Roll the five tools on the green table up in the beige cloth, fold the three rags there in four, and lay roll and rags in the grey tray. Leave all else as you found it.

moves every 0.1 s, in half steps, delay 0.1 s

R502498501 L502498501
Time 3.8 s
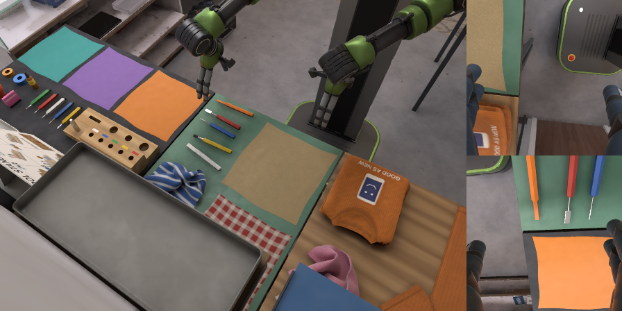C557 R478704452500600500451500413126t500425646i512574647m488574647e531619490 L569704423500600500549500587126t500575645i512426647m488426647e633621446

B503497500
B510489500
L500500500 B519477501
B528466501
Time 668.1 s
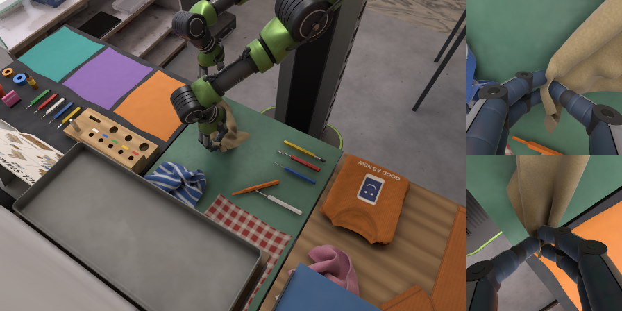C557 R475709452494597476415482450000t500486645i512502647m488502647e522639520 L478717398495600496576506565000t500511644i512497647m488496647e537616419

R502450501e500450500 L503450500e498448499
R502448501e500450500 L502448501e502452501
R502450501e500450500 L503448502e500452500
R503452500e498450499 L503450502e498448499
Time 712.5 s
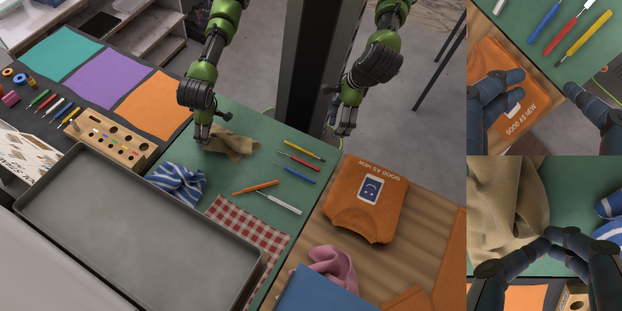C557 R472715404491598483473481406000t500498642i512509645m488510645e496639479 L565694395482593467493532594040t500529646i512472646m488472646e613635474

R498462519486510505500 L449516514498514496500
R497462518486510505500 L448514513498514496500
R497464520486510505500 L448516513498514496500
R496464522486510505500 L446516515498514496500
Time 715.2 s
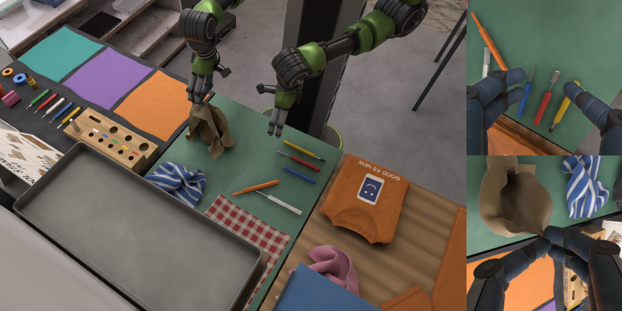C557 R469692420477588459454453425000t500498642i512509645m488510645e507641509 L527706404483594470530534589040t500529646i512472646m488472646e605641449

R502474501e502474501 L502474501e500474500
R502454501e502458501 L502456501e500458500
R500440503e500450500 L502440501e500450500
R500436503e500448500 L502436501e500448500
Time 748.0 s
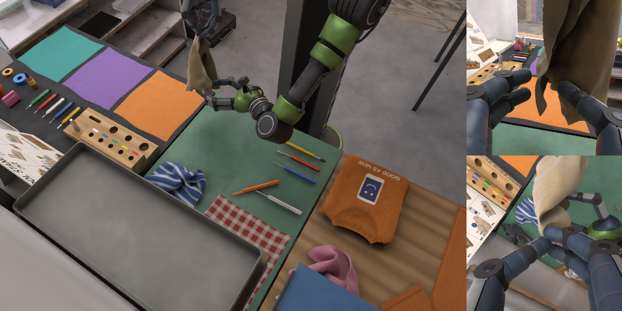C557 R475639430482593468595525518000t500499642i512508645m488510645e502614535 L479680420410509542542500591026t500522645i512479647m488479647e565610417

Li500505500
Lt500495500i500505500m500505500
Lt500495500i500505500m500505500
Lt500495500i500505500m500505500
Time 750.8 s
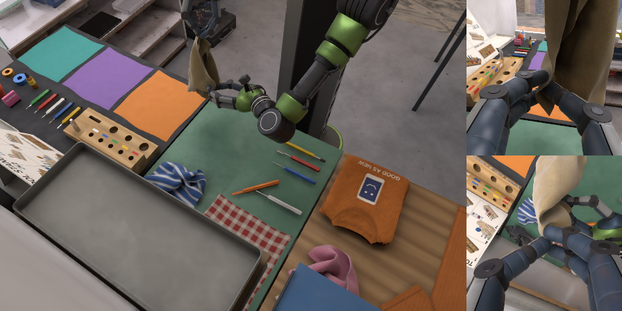C557 R474639430482592466598521505000t500499642i512508645m488510645e502615532 L481679418411517542543504590000t500505646i512496648m488496648e576616424

R500504497490534490500 L525486484484500485500
R498504496490534490500 L524486485484500485500
R498504496490534490500 L524488485484500485500
R500506497488534489500 L524486485481500485500
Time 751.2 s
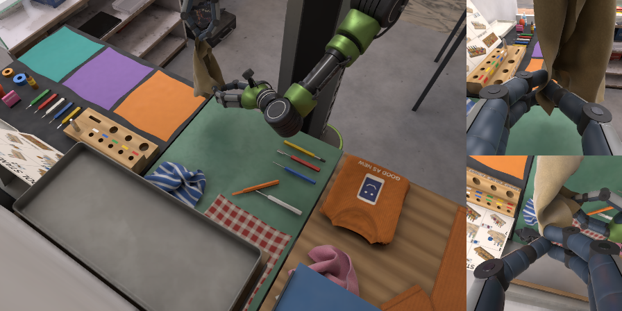C557 R474640429481591464598514484000t500499642i512508645m488510645e502616528 L486678415413530540544509589000t500505646i512496648m488496647e583619430

R500504497488532489500 L524484485481500485500
R500504497488532489500 L522484487482500484500
R500504497491532488500 L521484486484500485500
R499506494491534488500 L520484487484500485500
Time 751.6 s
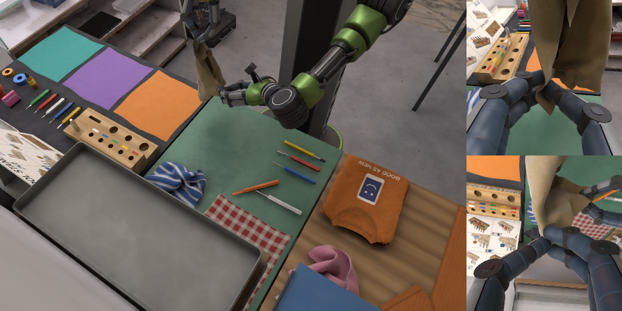C557 R473641428479590462593506464000t500499642i512508645m488510645e502617525 L490675412417542536545514588000t500504646i512496648m488496647e587620433

R499506494490534487500 L520484487484500485500
R498506496488532489500 L520484487482498484500
R498506496487532488500 L520484487481494485500
R498506496485532486500 L520482487480492487500
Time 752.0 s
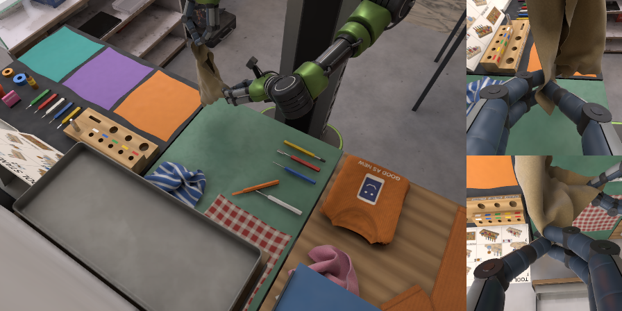C557 R473642427478589460584497446000t500499642i512508645m488510645e503618522 L493673409421553530546519587000t500504646i512496648m488496647e590620436

R498506496485532486500 L518482489480490487500
R497506498484532488500 L517478488480490487500
R495508496484532488500 L518478489481490485500
R496508495484532488500 L517478488481492488500
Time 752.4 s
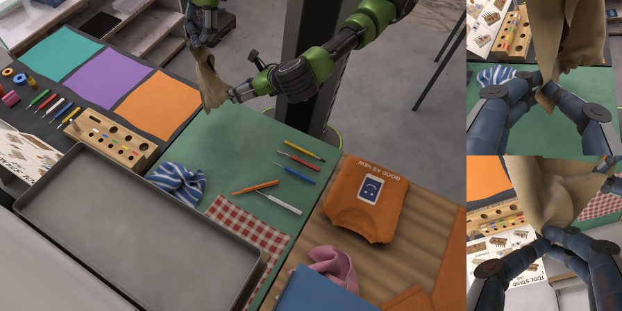C557 R472643426477587456572485432000t500499642i512508645m488510645e504619520 L496670407424562519543526587000t500504646i512496648m488496647e594621440

R496508495484530485500 L517480488481492488500
R498508496484530485500 L517478488480490487500
R497508498484532485500 L517478488481490485500
R497508498484532488500 L514478491481490485500
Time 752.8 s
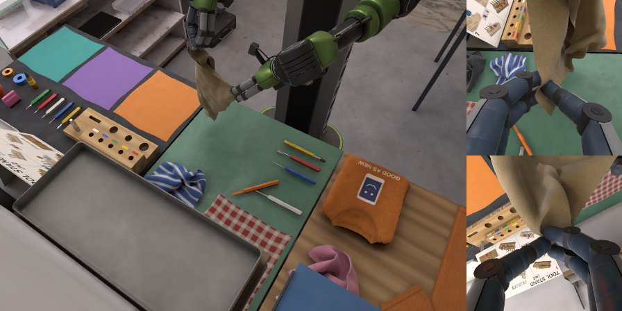C557 R471645425476585452556472422000t500499642i512509645m488510645e504619519 L499667404429570507540533585000t500504646i512496648m488496647e596621443

R495508496481532488500m500492497 L512478491480492487500
R496508495481532488500 L510478490480490487500
R496506495482532487500 L510478490480490487500
R495506496484530485500 L510480493481490488500
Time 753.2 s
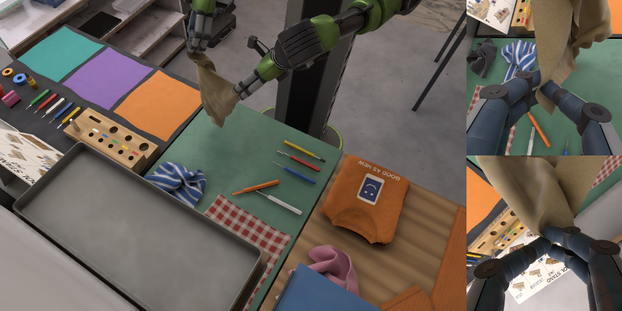C557 R470647424472581448538460417000t500499642i512509645m488510645e505619519 L501663402435575495539539584000t500504646i512496648m488496647e598621444

R495504496485528484500 L509480494483490490500
R497506498486528482500 L509480494484490491500
R497504498485528481500 L508480493484490491500
R495506496485530481500 L508480493484492491500
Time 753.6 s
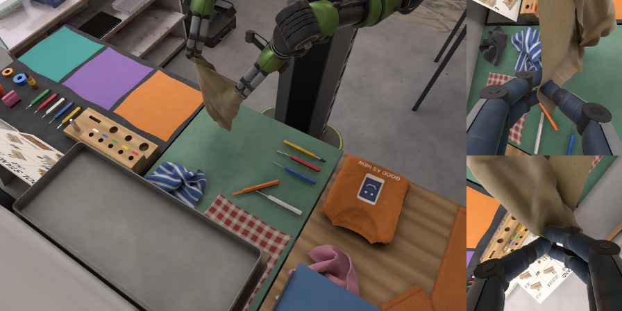C557 R469648422471579446518449416000t500499642i512509645m488510645e506619518 L503660400440578483536545582000t500504646i512496648m488496647e599621445

R495506496485530481500 L508480493484490491500
R495506496487530480500 L506480495484490491500
R495504496489528482500 L506480495484490491500
R492504497489528482500 L506480495484490491500
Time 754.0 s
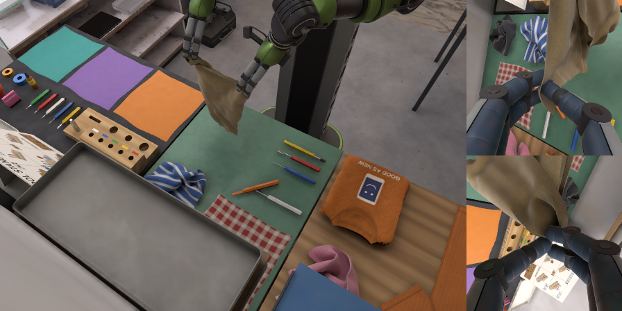C557 R468649421471578445497441419000t500499642i512509645m488510646e508619517 L504657399446580473534551579000t500504646i512496648m488496647e599621445

R492504497486528482500 L506480495484490491500
R494506498486530482500 L506482495484490491500
R494506498486530482500 L505480496484492491500
R497504498486530482500i500492497 L502480497484490491500
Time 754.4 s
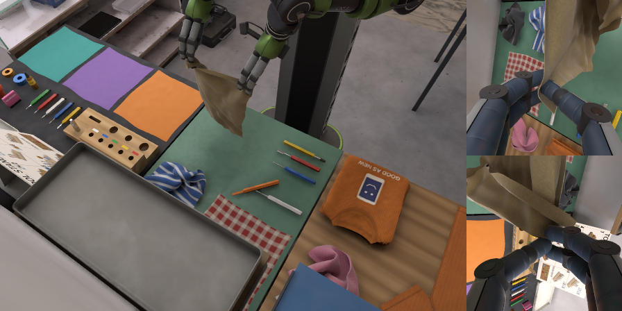C557 R467650420470577444477437426000t500499642i512509645m488507644e509619517 L504654397452579462533556576000t500504646i512496648m488496647e598621445

R494504498485526484500m500495498 L502482497486490492500
R496502499488518489500 L501488498489494494500
R499502502495510494500
hold
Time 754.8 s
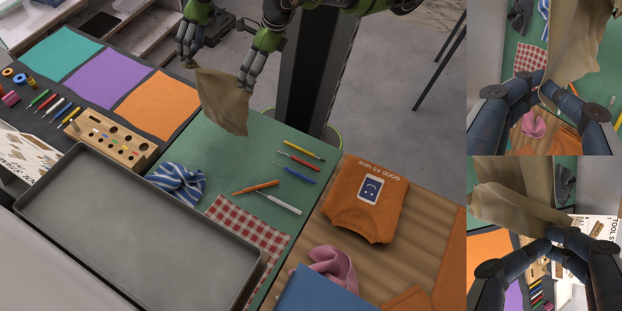C557 R466651420469575442461434436000t500499642i512509645m488506644e510619517 L504651396458578454532560573000t500504646i512496648m488496647e597621444

R500498503 L504498501
hold
hold
hold
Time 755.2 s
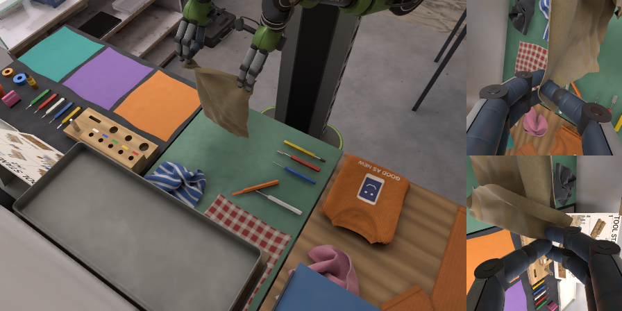C557 R466651420469576443460435436000t500499642i512509645m488506644e510619517 L504651396458578454532560573000t500504646i512496648m488496647e597621444

hold
hold
hold
hold
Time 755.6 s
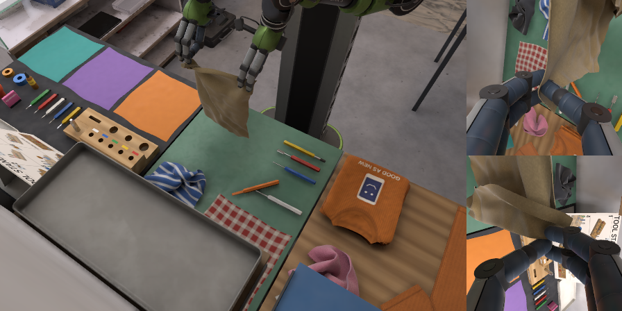C557 R466651420469576443460435436000t500499642i512509645m488506644e510619517 L504651396458578454532560573000t500504646i512496648m488496647e597621444

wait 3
R512502517499500502500 L515502516499500502500
R521504531 L525504534
R531504546 L535506547496500502500
R533504550498500503500 L537506551496500502500
R533504550 L537508551495500504500
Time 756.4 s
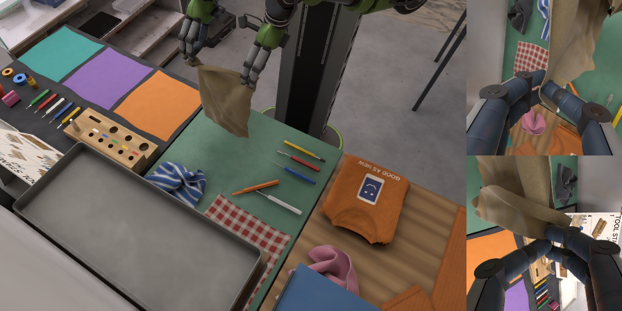C557 R469651424468575442460434436000t500499642i512509645m488506644e513617525 L508651401457577453531562572000t500504646i512496648m488496647e604621447

R533506550 L535508549
R532506547499500502500 L534508548496500502500
R532508547499500502500 L534508548496500502500
R531508546 L534508548496500502500
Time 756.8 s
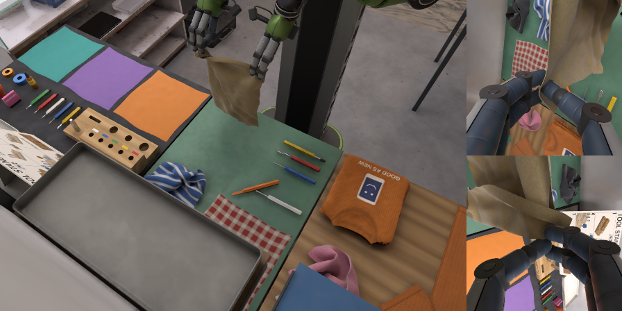C557 R475653433468574441460433437000t500499642i512509645m488506644e515612536 L513653410456575451530564570000t500504646i512496648m488496647e613620449

R529506545498498503500 L533508545498500503500
R520504533 L525504534
L514502518
R502500507500500500500
